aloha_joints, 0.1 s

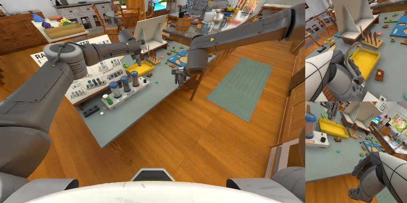R joints 106 59 -108 109 -115 53 -95, 619 -162 173, 0 0 -100, 100 0 0, 34, tips 14 26 134, 26 76 135, 7 75 135, -11 43 71. L joints 86 31 -85 58 74 -53 70, 883 105 166, -4 -24 -97, -97 -21 9, 24, tips 15 -30 134, 26 -71 136, 6 -69 135, -12 -47 60. Torso joints 719. Base. Head 0 50. Camera 135 0 593, 64 0 -77, 0 -100 0
[1.507, 0.548, -1.491, 1.005, 1.283, -0.932, 1.214, 0.23, 0.015, -0.030, 0.134, 0.026, -0.071, 0.136, 0.006, -0.069, 0.135, -0.012, -0.047, 0.060, 1.852, 1.037, -1.888, 1.904, -2.006, 0.923, -1.664, 0.33, 0.014, 0.026, 0.134, 0.026, 0.076, 0.135, 0.007, 0.075, 0.135, -0.011, 0.043, 0.071, 0.719, 0.000, 0.000, 0.000, -0.001, 0.874]

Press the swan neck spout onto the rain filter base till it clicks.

[1.440, 0.607, -1.538, 1.184, 1.142, -0.894, 1.406, 0.09, 0.014, -0.041, 0.131, 0.024, -0.062, 0.133, 0.007, -0.066, 0.134, -0.012, -0.047, 0.060, 1.851, 1.036, -1.888, 1.903, -2.005, 0.923, -1.665, 0.33, 0.015, 0.025, 0.135, 0.026, 0.076, 0.135, 0.007, 0.076, 0.135, -0.011, 0.043, 0.070, 0.719, 0.000, 0.000, 0.000, -0.001, 0.874]
